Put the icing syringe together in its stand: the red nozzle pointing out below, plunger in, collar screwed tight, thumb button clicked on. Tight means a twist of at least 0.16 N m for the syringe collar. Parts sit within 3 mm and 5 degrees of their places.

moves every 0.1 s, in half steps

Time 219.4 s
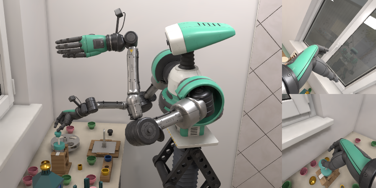C523 R407717658444574463446502584024t525520624i515575625m506543574r490540566l478539560e512701707 L444584572417522551554511583096t515512623i521394624m504394625r487393622l472396602e511649526

R498536501t483497501
R498538501t481497501
R500538500t479497500
Rt478496500
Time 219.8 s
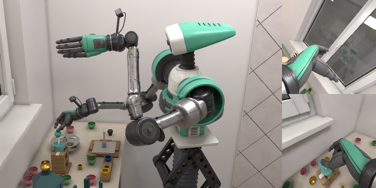C523 R408718658444573462446502584024t526520624i515575625m506543574r490540566l478539560e513701707 L445584572417522551554511583096t515512623i521394624m504394625r487393622l472396602e511649526

Rt476496499
Rt474496499
Rt472496498
R500524500t470490497i500505500
R504506502t469484496i500509500
R514486510t470484496
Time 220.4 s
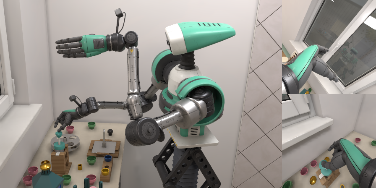C523 R408717659444574462447503585031t519516624i515580626m506543574r490540566l478539560e513701707 L444584572417522551554511583096t515512623i521394624m504394625r487393622l472396602e511650526

R531466518t472485495e507490526
R549456528t479490495e520488542
R560448538t509501502e531486552
R564458540t520506504
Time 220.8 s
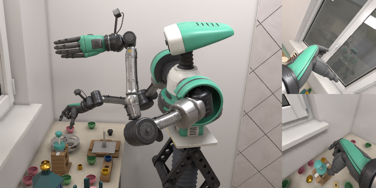C523 R416709664445576464447501584047t495501621i515584625m506543574r490540566l478539560e516699714 L443584572417523551554511583096t515512623i521394624m504394625r487393622l472396602e511649526

R557466537t520507504
R544476528t511505501
R533482522
R521488515
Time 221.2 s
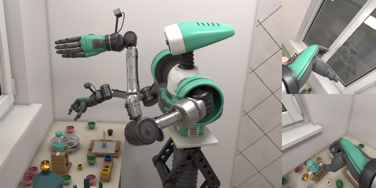C523 R426704670445576464446501584040t515509624i515584625m506543574r490540566l478539560e523697721 L444584572417523551554511583096t515512623i521394624m504394625r487393622l472396602e511649526

hold
hold
hold
hold
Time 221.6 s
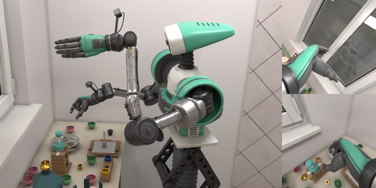C523 R427703671445576465446501584040t515509624i515584625m506543574r490540566l478539560e524697722 L444584572417523551554511583096t515512623i521394624m504394625r487393622l472396602e511649526

hold
hold
hold
hold
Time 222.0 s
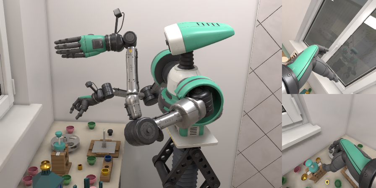C523 R427703671445576465446501584040t515509624i515584625m506543574r490540566l478539560e524697722 L443584572417523551554511583096t515512623i521394624m504394625r487393622l472396602e511649526

hold
hold
hold
hold
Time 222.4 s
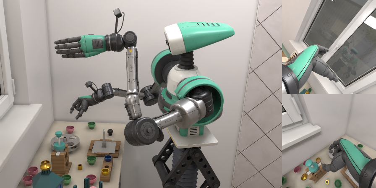C523 R427703671445576465446501584040t515509624i515584625m506543574r490540566l478539560e524697722 L444584572417523551554511583096t515512623i521394624m504394625r487393622l472396602e511649526

done
